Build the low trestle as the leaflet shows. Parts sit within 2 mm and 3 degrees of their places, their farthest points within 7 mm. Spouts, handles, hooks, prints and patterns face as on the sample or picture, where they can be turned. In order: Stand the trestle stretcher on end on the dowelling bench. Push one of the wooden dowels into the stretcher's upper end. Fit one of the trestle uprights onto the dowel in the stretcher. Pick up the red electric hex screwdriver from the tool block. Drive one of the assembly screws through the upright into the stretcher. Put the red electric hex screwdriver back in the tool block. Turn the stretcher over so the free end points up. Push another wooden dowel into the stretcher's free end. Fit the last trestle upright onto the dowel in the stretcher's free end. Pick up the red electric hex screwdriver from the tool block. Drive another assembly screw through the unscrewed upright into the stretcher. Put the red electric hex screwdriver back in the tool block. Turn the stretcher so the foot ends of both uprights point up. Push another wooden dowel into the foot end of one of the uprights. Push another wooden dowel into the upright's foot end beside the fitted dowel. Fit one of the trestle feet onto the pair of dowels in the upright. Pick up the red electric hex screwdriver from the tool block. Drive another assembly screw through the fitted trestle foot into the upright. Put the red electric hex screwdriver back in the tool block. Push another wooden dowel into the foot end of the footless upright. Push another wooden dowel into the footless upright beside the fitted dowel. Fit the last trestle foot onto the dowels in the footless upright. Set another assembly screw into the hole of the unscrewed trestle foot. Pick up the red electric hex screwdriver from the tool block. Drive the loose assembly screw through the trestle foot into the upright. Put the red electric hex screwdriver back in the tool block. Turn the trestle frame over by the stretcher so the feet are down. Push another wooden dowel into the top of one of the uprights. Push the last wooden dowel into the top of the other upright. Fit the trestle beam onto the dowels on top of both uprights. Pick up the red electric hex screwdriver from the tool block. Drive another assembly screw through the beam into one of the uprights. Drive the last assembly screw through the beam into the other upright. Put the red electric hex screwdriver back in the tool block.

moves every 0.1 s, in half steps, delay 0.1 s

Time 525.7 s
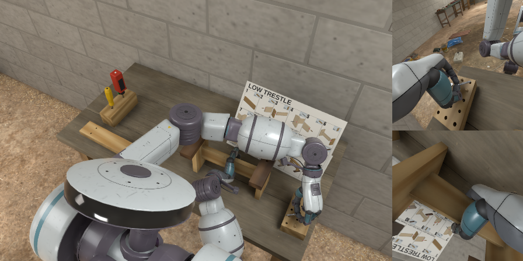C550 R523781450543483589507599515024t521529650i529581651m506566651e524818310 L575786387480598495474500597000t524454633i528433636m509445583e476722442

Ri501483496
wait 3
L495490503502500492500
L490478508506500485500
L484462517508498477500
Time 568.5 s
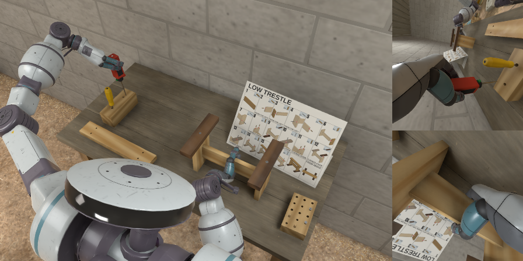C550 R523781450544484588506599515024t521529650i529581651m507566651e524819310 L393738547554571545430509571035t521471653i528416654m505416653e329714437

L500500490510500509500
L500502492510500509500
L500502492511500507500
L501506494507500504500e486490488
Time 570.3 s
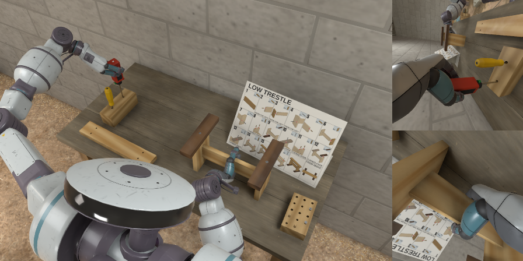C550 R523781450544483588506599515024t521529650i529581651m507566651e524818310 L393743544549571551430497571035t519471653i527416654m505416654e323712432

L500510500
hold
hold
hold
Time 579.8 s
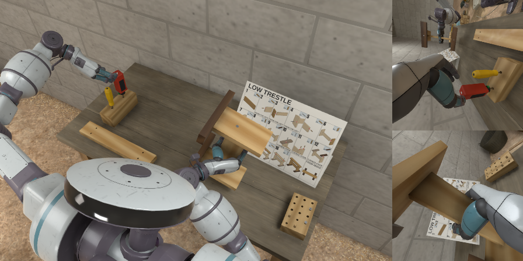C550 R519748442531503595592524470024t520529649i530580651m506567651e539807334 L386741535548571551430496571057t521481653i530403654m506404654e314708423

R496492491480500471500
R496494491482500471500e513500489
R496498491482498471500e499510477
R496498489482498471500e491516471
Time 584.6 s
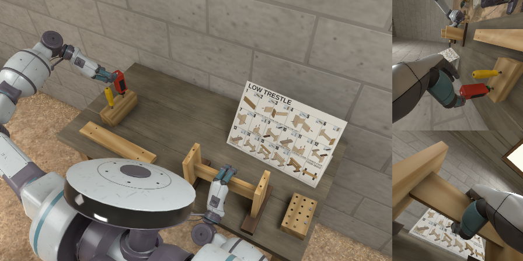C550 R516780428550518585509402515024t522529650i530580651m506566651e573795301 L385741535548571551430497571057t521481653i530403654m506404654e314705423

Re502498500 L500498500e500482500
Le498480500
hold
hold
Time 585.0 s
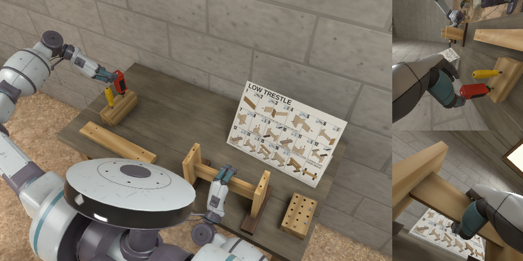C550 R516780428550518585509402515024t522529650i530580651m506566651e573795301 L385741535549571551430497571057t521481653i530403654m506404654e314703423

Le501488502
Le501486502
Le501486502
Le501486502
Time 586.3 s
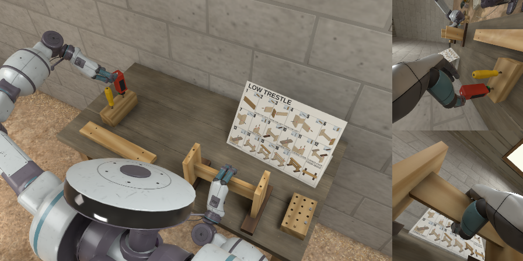C550 R516780428550518585509402515024t522529650i530580651m506566651e573795301 L386741535549571551430497571057t521481653i530403654m506404654e314701423

hold
hold
hold
Rt502543485 Lt500503501i500496501m500506498
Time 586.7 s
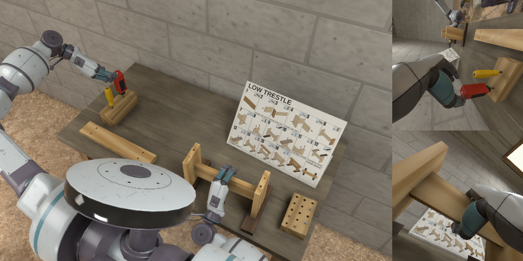C550 R516780428550518585509402515024t522529650i530580651m506566651e573795301 L385741535549571551430497571057t521481653i530403654m506404654e314698423

Lt500513502i497485502m500521486
Lt500524501i494474500m501536465
Lt500527498i493474497m502531453
Lt500520497m502518457
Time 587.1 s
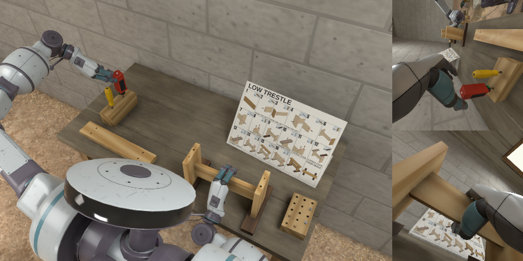C550 R516780428550518585509402515024t522529649i530580651m506566651e573795301 L385741535549571551430497571075t521504654i524377655m507440619e314698423

Lt500510498m501506479
Lm501503491
Lm500501496
hold
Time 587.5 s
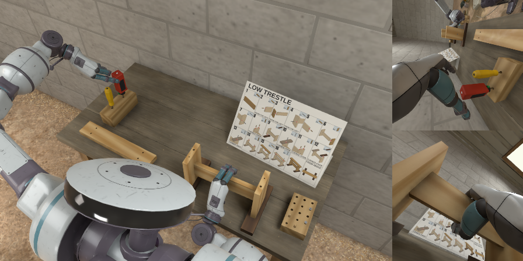C550 R516780428550518585509402515024t522529649i530580651m506566651e573795301 L385741535549571551430497571084t521514652i522371653m509446595e314698423

hold
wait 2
L508480494500498502500t500493502i499510502
L518460486498494501500t500489502i499513502
L538442472496492501500t500487501i500514501
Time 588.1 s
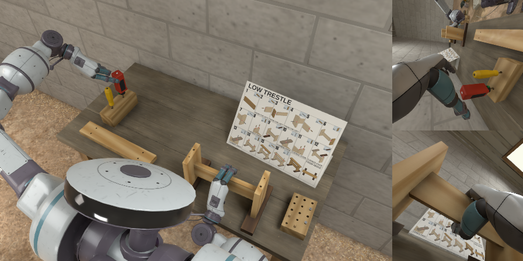C550 R516780428550518585509402515024t522529649i530580651m506566651e573795301 L387738534548571552429497570078t521510653i521377654m508446593e313698422

L553438457496488501500t500489500i500511500
L569450445495486503500t500492499i500510500
L579468437493486502500t500491500i500510496
L586484434494488501500t500491499i501511490
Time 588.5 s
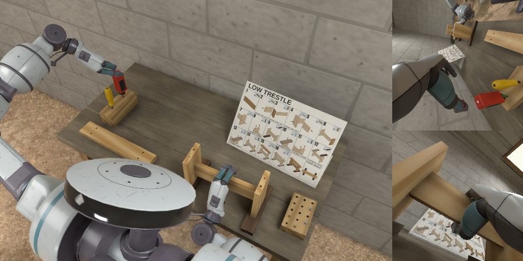C550 R516780428550518585509402515024t522529649i530580651m506566651e573795301 L399727524541574553422497563056t522496653i521393655m508446593e309700417

L588496433494488499500t500491495i502510485
L586502432494488499500t501490488i502509485
L586500432494488501500t502490483i502508491
L586500432494488501500t502493487i502509496
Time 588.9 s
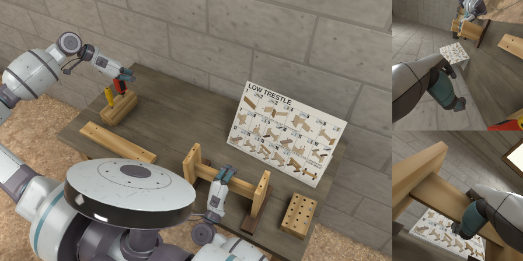C550 R516780428550518585509402515024t522529649i530580651m506566651e573795301 L417726510535577554416499555035t523482645i524408637m508446593e308701416

L589500431494490499500t501493491i501510499
L587502430494490499500t500492496i501510500
L586500432494488501500t500490498i501505500
L586500432494488501500t500492500i500505500
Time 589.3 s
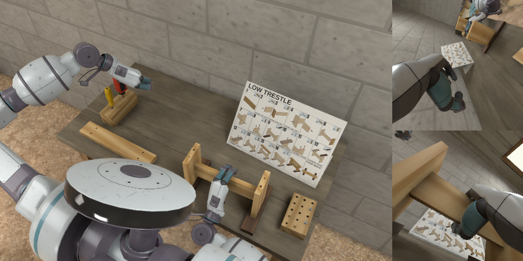C550 R516780428550518585509402515024t522529649i530580651m506566651e573795301 L438726493528580554411500545017t524471633i526420635m508446593e310699419

Re502498499 L588500433494488499500t500493500i500505500e526474531
L588500433494488501500t500493500
L586498432494488501500t500501500i500501500
L587502430492490500500t501501499i501503499m500500498
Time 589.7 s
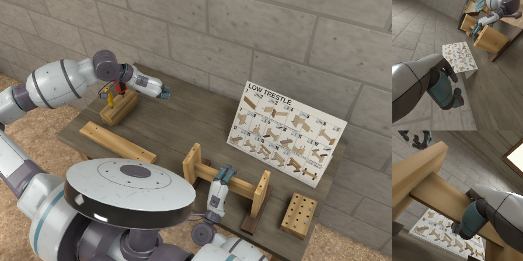C550 R516780428550518585509402515024t522529649i530580651m506566651e573795301 L455725480522582553407501537007t524463634i526424636m508446593e318693427

L586500432494488499500t500501500i500501500m500499500e551458545
L586500432494488499500t500496500e561450547
L586498432494488501500t500495500i500499500m500500501
L586500432494488501500t500499500
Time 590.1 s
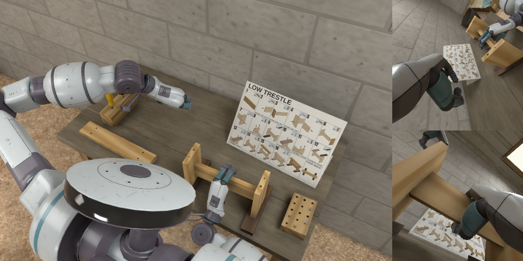C550 R516780428550518585509402515024t522529649i530580651m506566651e573795301 L474726465517585551404502528007t524463633i527425635m508445593e331683437

L588500433494488499500t500498499i500502499m500500499e586450552
L588500433494488499500t500499500i500499500m500500499e595446550
L586500432494488499500t500499500i500501500e602448545
L586500432494488499500t500498500i500499500m500500501e610450541
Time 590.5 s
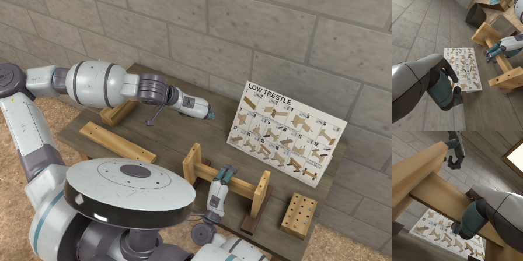C550 R516780428550518585509402515024t522529649i530580651m506566651e573795301 L493726451512587548402503519004t524460633i527425635m508446592e352671448

L586500432494488499500e616456538
L586498432492488498500e622460531
L586500434492488498500e624462524
Rt501543485 L586500434494488499500e628464516
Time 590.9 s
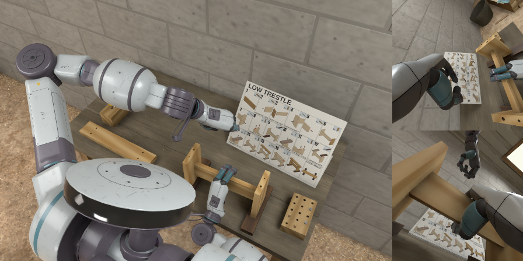C550 R516780428550518585509402515024t522529649i530580651m506566651e573795301 L511726436508589545400504509003t524459633i527425635m508446593e379661455

L586500432495488497500e629470510
L586500432495488497500e631474503
L586500434494488499500e631474494
L586500434494488499500e629476486
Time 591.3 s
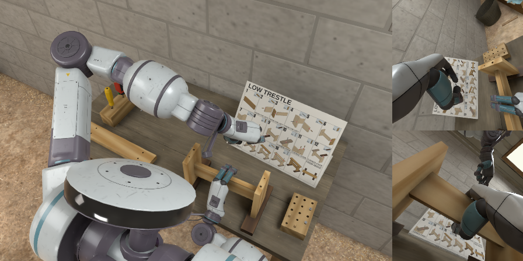C550 R516780428550518585510402515024t521529649i530580651m506566651e573795301 L530726421504591541400505499003t524459633i527425635m508446593e408655456

L586500434497486497500e626480481
L584508434495486497500e625490475
L581520435495486497500e622498472
L576540440495486497500e618514473
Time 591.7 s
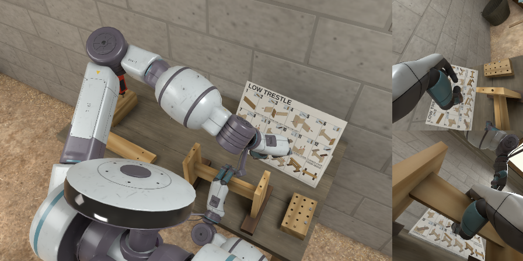C550 R516780428550518585510402515024t521529649i530580651m506566651e573795301 L551728405500593537401506486003t524459633i527425635m508446593e436652451

L568558446493486496500e609530475
L553580459493484496500e592546483
L538594472495484497500e579556488
L525602483495486497500e561564496
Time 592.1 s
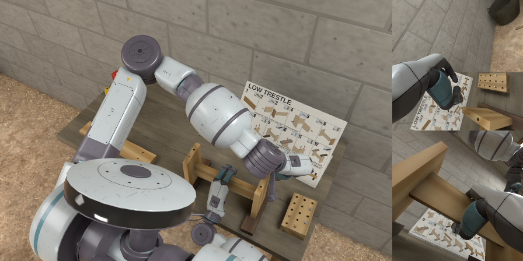C550 R516780428550518585510402515024t521529649i530580651m506566651e573795301 L562741396498594533403507476003t524459633i527425635m508446593e457661446

L515606489495488495500e547570501
L512608493495488495500e541570502
L510606492495488497500e539572499
L510602494497490497500e535574498
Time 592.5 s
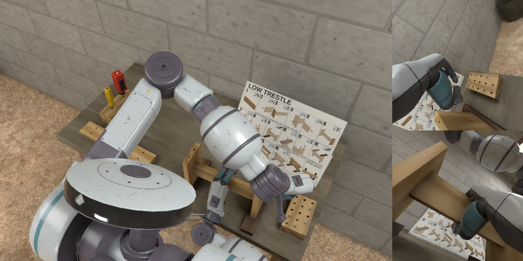C550 R516780428550518585510402515024t521529649i530580651m506566651e573795301 L566764393497596529406508466003t524459633i527425635m508446593e467676446

Re504498501 L508596494499492498500e530570497
L503576497499496498500e519554498
L500550498e511534498
L500524500
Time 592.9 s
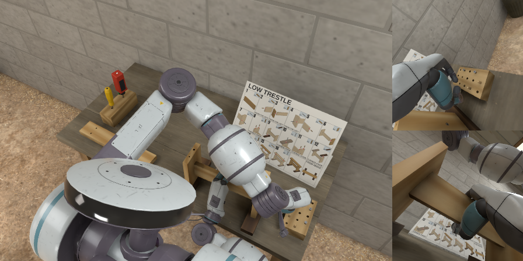C550 R516780428550518585510402515024t521529649i530580651m506566651e573795301 L567784392497596527408508461003t524459633i527425635m508446593e472688445

hold
hold
hold
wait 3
Rt503543485m501491496 L501514496
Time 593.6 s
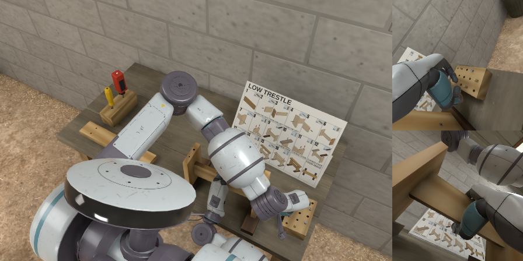C550 R516780428550518585510402515024t521529649i530580651m506566651e573795301 L567785392498596527408509461003t524459633i527425635m508446593e472689445

L504530493
L503536495
L502532499e507516498
L500524498
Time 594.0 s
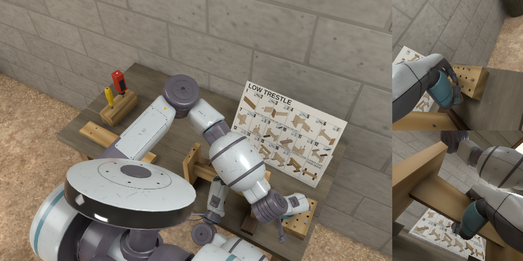C550 R516780428550518585510402515024t521529649i530580651m507566650e573795301 L568791391497596527408508461003t524459633i527425635m508446593e474694444

L500516498
L498508500
hold
L500504502t500501501
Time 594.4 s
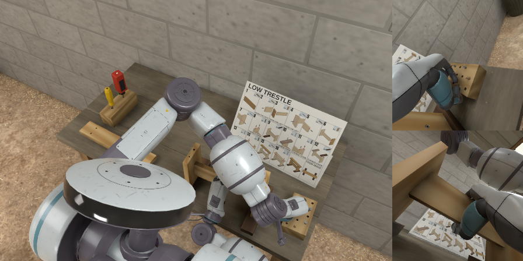C550 R516780428550518585510402515024t521529649i530580651m507566650e573795301 L568793391498596527408509461002t524458632i527425635m508446593e474695444

Li499500501
hold
Lt501501502
hold
Rt504543485m500492497 L500502500
L500500500t500500501i500501501
Lt500496500i500505500
Li501505500
Lt500495500i501506500
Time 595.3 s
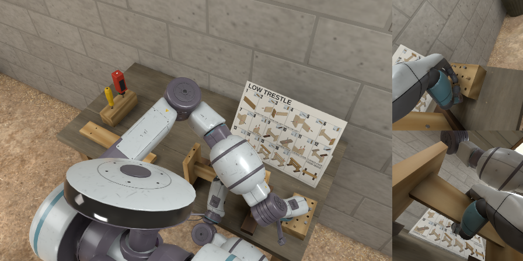C550 R516780428550518585510402515024t522529649i530580651m507566650e573795301 L568793391498596527408509461000t524456633i527428636m508446593e474695444

Li501505500
Lt500500499i500501499m500500499
Lt501498498i500503498m500500496
Lt501496497i501504497
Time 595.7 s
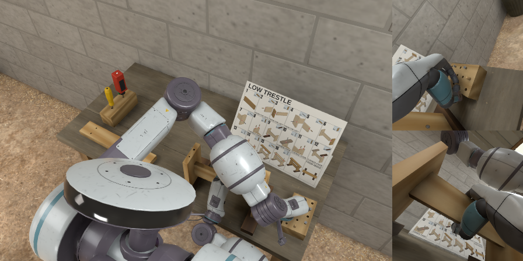C550 R516780428550518585510402515024t522529649i530580651m507566650e573795301 L568793391498596527408509461000t524455633i527430635m508446593e474695444

Lm500500496
L500500500t501495498i501505498m500500496
Lt501497499i500503499m500500496
Lt501498500i500501500m500500496
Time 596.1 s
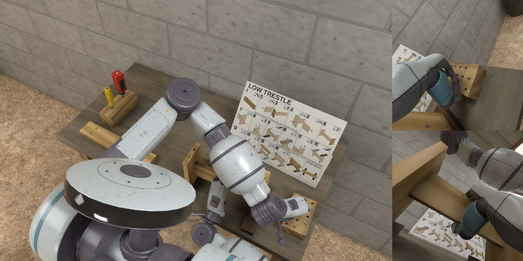C550 R516780428550518585510402515024t522529649i530580651m507566650e573795301 L568793391498596527408509461000t524454633i528431635m508445587e475695444

Lm500500496
L500498500t500498499m500500498
Rm500493498 L500488500
L500478500m500500501
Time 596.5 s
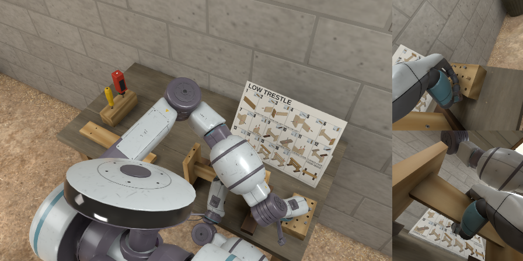C550 R516780428550518585510402515024t522529649i530580651m507566650e573795301 L568793391498596527408509461000t524454633i528430635m508445583e474694444

L500472500m500500502e496478501
L500474500e496478501
L500484500e498486500
hold
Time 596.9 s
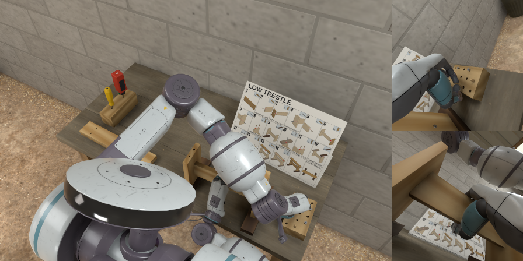C550 R516780428550518585510402515024t522529649i530580651m506566651e573795301 L568787391498596527408509461000t524454633i528430635m508445585e474690444

hold
hold
L500480502
L500460508500504500500
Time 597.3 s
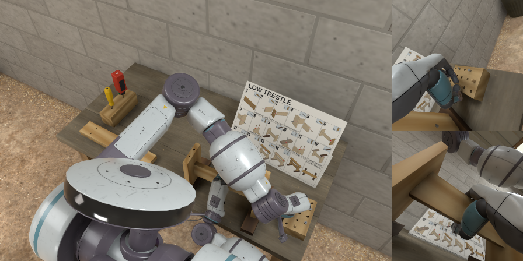C550 R516780428550518585510402515024t522529649i530580651m506566651e573795301 L568786391498596527408509461000t524454633i528430635m508445585e473689445

L497442530500512500500e461454517
L496432552500518500500e436442528
L494424567500524500500e415444537
L493424572500528500500e410448534
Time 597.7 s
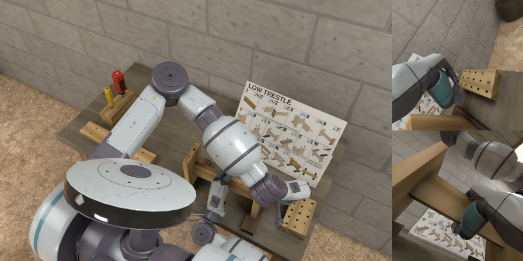C550 R516780428550518585509402515024t522529649i530580651m506566651e573794301 L568771401501596528404509473000t524454633i528430635m508445585e461678450

L493428572498528500500e409452529
L491426572498528500500i500503499m500500499e410450522
L482426574500528500500t501497499
L470432573500530500500m500500498
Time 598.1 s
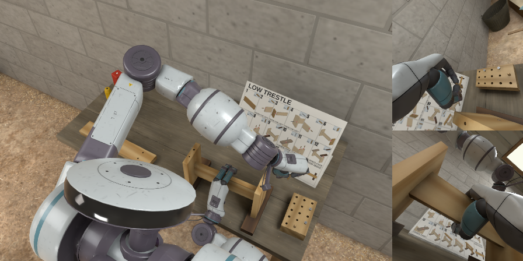C550 R516780428550518585510402515024t522529649i530581651m506566651e574795301 L565755416507596527401509495000t524454633i527430635m509445584e441667455

L454438571498532500500m500500497
L439448566498534501500e386466512
L420462557498534501500e386472505
L411474546500532500500e382484505
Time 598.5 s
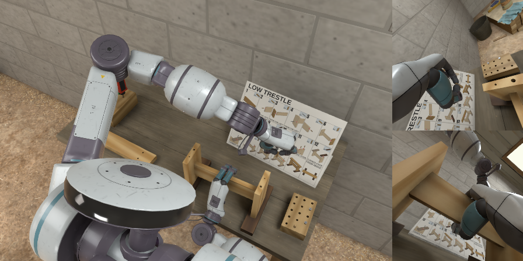C550 R516780428550518585509402515024t522529649i530581651m506566651e574795301 L553744430514596524402509520000t524454633i527430635m509445581e417660458

L403488536500530502500
L398494529498528501500
L397502527498528501500
L395504524500528502500e385554501
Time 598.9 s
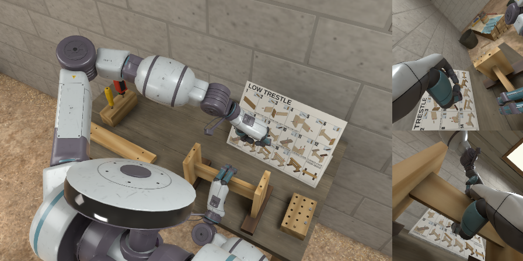C550 R516780428550518585510402515024t522529649i530581651m506566651e574795301 L529741437520596520410510543000t524454633i527430635m509445581e390666459

L395504524499528504500e392556495
L396504522499528504500e396560489
R500500500t504543485m500491496 L396504522497528503500e401562484
L396504522497526503500e404558479
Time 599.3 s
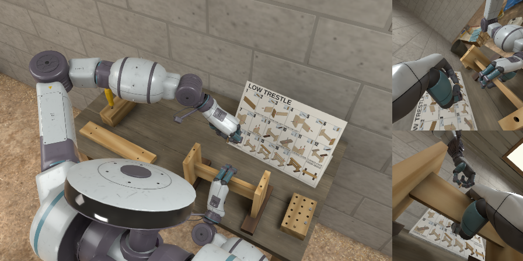C550 R516780428550518585510402515024t522529649i530580651m506566651e574795301 L509741442523596517420509559000t524454633i527430635m509445581e366678457

L400504521499526504500e417548476
L409508517499524504500e430538475
L442520511499516504500e461524484
L472528506499508504500
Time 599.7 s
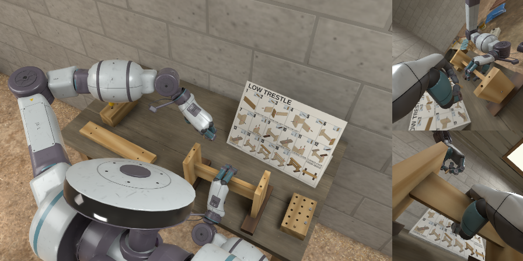C550 R516780428550518585509402515024t522529649i530581651m506566650e574795301 L491744446526596513431509571000t524454633i527430635m509445581e351687451

L492522500
L498510500t500498499
Li500502499m500500502
hold
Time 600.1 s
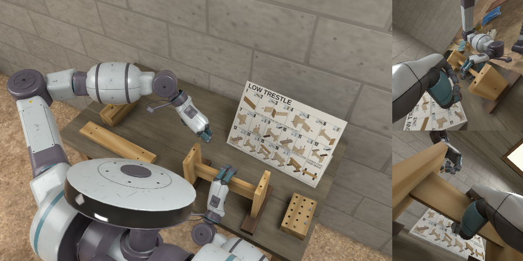C550 R516780428550518585509402515024t522529649i530581651m506566650e574795301 L490746446525596512431509572000t524455633i527430635m509445582e351688452

Lt501497499m500500503
Rm501493498 Lt501495498i501504498m500499500
Li501505498m500499498
Lm500500497
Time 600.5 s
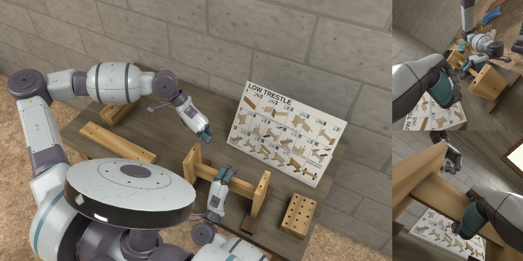C550 R516780428550518585509402515024t522529649i530581651m506566651e574795301 L490746446525596512431508572000t524454633i527431635m509445583e351688452

Lm500500497
Lm500500497
Lm500499498
hold
hold
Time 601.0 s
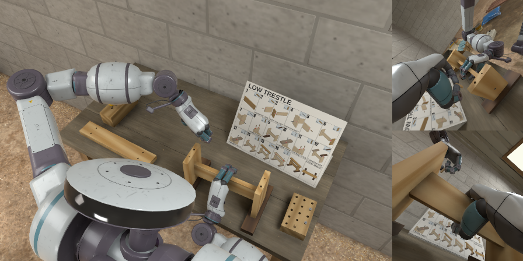C550 R516780428550518585509402515024t522529649i530581651m506566651e574795301 L490746446524596512431508572000t524454633i527431635m509444579e351688452

L492504492
L481506483
L473508477501500502500
L471508477
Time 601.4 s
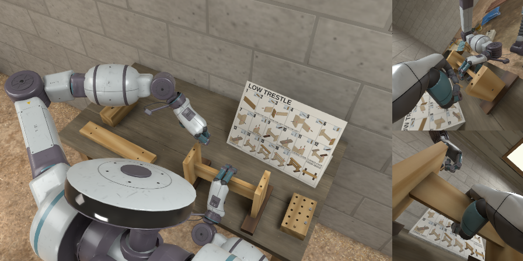C550 R516780428550518585510402515024t522529649i530581651m506566651e574795301 L487747443524596513431508572000t524454633i527431635m509444579e347689450

Rm500491497 L478512480
L484516488
L495516495
L500512498e504498501
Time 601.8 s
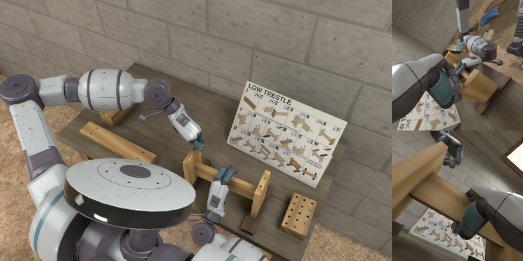C550 R516780428550518585509402515024t522529649i530581651m506567651e574795301 L483750439523596513431507572000t524454633i527431635m509444579e344690448

L502508499e504492501
Le502496500
L500500500
hold
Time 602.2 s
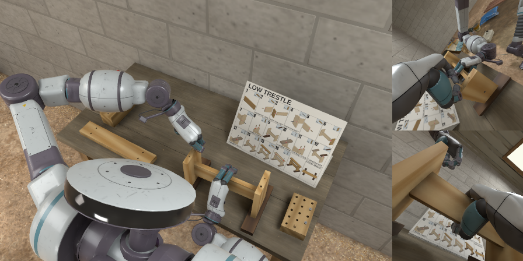C550 R516780428550518585509402515024t522529649i530581651m506567651e574795301 L483751439523596513431507572000t524454633i527431635m509444579e344690448

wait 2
L500502500
L500506500
hold
Rm501490496
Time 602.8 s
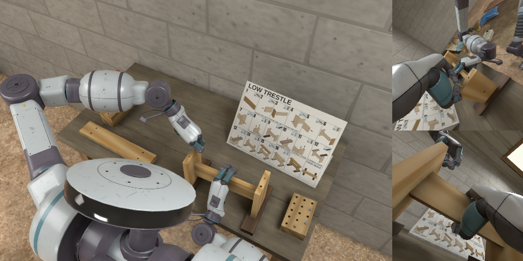C550 R516780428550518585509402515024t522529649i530581651m506567651e574795301 L483752439523596513431507572000t524454633i527431635m509444579e345690448

Lt501494498
Lt501495498
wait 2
L500504500
L500508500
Lt501494497
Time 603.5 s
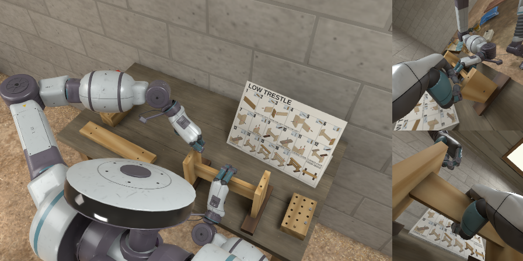C550 R516780428550518585509402515024t522529649i530580651m507566651e574795301 L483752439523596513431507572000t524454633i528431635m509444579e344690448

Lt501493497i501505498
Lt501492496i501506497
Lt502491496i501507496
Lt502490496i501508496
Lt502489495i502509495
hold
L500504500i502509496
L500506500
hold
L500506500
